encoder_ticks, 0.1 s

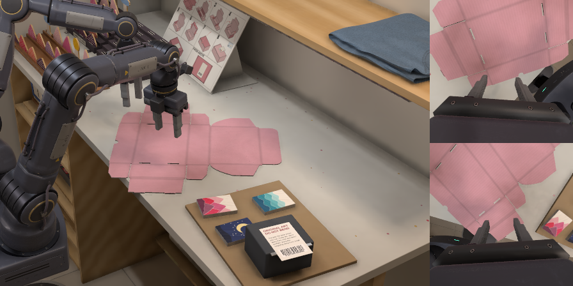R joints -13 18 6 89 -20 74 1, 467 -150 144, 10 7 -99, 39 -92 -2, 53. L joints -10 28 12 83 -18 76 -30, 487 111 111, -2 -12 -99, -82 -56 8, 61. Torso joints 356. Base. Camera -262 -1525 1043, 46 72 -52, 85 -53 2
1898,2253,2118,3061,1821,2887,2056,53,1939,2368,2182,2987,1844,2912,1710,61,356,0,0,2048

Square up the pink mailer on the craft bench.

1900,2300,2132,3032,1821,2854,2008,53,1960,2406,2214,2939,1838,2930,1557,54,356,0,0,2048
